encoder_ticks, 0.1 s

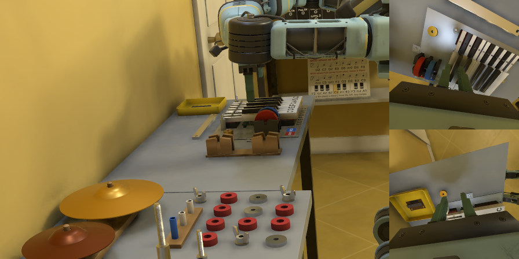R joints 137 47 -98 108 -81 89 -29, 499 -220 95, 1 0 -100, -100 -1 -1, 32. L joints 128 22 -88 105 -85 93 -88, 465 47 85, 1 1 -100, 16 -99 0, 18. Torso joints 317. Base. Camera 146 1732 468, 27 -93 -26, -96 -25 -11
3605,2577,933,3280,1129,3061,1714,32,3506,2295,1046,3238,1084,3103,1048,18,317,0,0,2048

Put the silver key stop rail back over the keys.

3576,2476,937,3182,1117,3046,1717,32,3504,2319,1041,3167,1078,3102,1220,32,317,0,0,2048
